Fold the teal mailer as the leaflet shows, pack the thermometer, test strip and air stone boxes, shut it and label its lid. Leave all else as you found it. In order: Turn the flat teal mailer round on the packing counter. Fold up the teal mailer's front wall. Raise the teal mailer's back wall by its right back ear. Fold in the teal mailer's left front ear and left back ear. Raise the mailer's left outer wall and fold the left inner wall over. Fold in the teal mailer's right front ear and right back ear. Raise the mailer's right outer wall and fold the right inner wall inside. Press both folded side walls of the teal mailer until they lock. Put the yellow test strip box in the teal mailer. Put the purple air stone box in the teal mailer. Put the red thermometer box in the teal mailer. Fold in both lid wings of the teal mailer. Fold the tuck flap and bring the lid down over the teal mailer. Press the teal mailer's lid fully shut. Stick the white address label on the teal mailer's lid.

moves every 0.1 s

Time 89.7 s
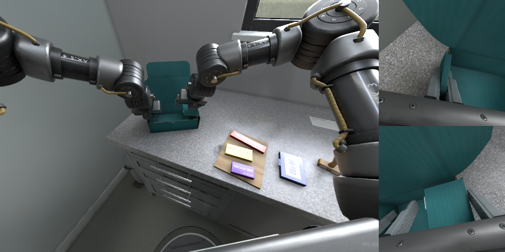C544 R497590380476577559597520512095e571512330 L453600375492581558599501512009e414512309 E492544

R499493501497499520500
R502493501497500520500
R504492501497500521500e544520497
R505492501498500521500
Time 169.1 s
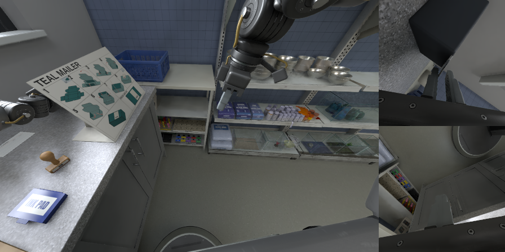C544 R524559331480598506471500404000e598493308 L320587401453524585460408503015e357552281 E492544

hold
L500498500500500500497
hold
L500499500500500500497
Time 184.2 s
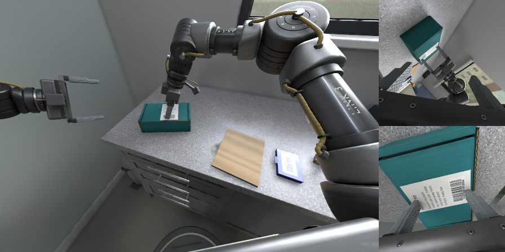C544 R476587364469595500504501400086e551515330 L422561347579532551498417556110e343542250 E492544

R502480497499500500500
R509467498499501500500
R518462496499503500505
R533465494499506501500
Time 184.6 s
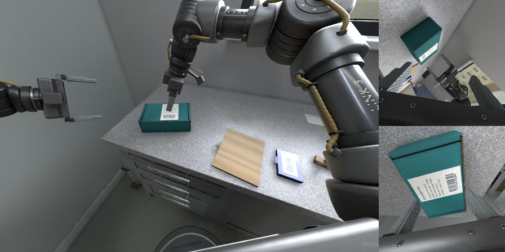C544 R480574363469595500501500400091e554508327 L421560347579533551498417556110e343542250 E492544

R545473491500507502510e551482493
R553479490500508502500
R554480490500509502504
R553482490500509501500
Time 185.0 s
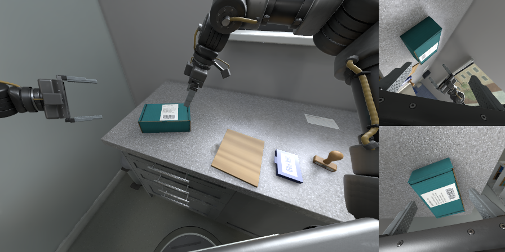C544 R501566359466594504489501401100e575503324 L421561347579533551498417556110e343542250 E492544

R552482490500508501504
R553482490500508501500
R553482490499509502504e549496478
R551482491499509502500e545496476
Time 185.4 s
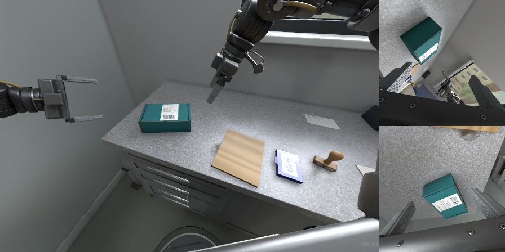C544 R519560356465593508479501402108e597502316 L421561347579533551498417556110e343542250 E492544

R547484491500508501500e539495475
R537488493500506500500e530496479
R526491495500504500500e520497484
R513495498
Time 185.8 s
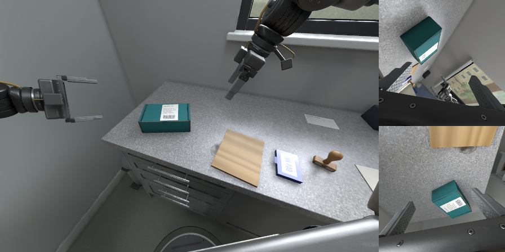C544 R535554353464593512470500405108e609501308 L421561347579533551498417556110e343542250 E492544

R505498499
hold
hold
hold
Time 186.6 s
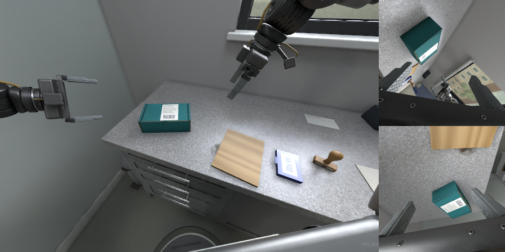C544 R536554353465593511470500405108e610501307 L421561347579533551498417556110e343542250 E492544

R500500500
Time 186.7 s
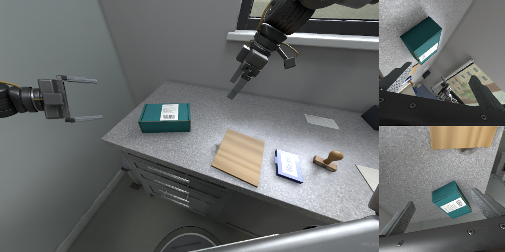C544 R536554353465593511470500405108e610501307 L421561347579533551498417556110e343542250 E492544

done
